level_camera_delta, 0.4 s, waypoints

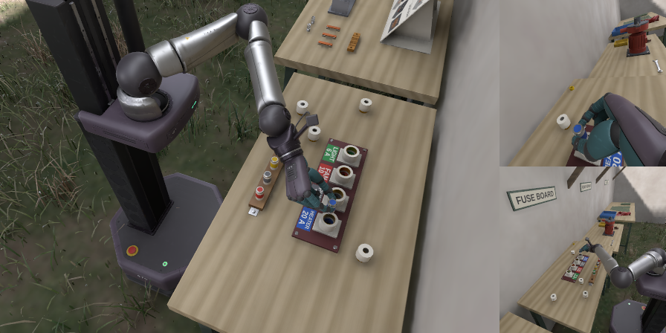R 192 744 464, 76 60 -25, -31 0 -95, 8, tips 16 31 124, 16 63 125, 7 45 62, -10 43 56, -22 42 51. Base. Camera 848, 0 79 61, 100 0 0

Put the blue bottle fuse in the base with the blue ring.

R503508492500499499492t501510498i501491497m500500500r500499500l500500500 B500500500
